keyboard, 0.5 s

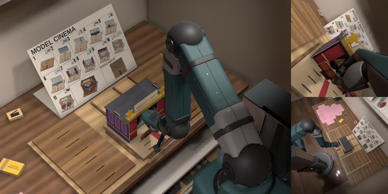R 20 1283 1055, 4 94 34, -67 -22 71, 0, tips 15 40 124, 16 53 125, 7 45 62. Base. Camera 1380, 0 73 69, 100 0 0

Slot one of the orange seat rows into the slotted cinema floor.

> a14 f16 w4 k1 q1 j1
